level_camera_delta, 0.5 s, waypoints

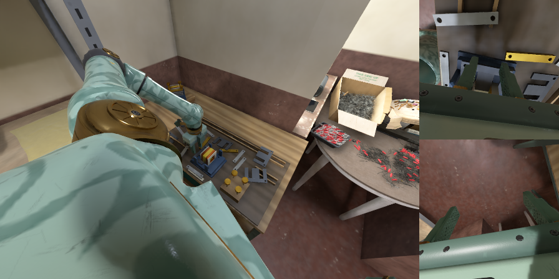R 376 462 -75, 1 100 0, -51 1 86, 110. L -62 559 449, 2 100 -1, 63 -1 78, 37. Base. Head 60 48. Camera 1438, 0 74 67, 100 0 0

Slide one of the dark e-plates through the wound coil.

R500499500500500501500 L499511501500500500500 B500500500 E499500
